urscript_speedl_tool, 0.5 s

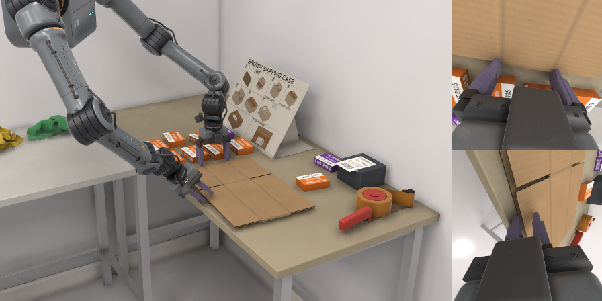R -59 947 1763, 63 71 32, 63 -71 32, 24. L -39 953 2042, 0 100 -1, -89 0 -45, 94. Base. Camera 972, 0 41 91, 100 -1 0

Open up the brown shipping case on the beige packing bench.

speedl(in_tool([-0.001, 0.009, 0.004, -0.05, -0.01, -0.01]), a=5) # right
rq_move(191) # right
speedl(in_tool([0.000, 0.000, 0.000, 0.00, 0.00, 0.00]), a=5) # left
rq_move(0) # left
set_base([0.000, 0.000, 0.000])
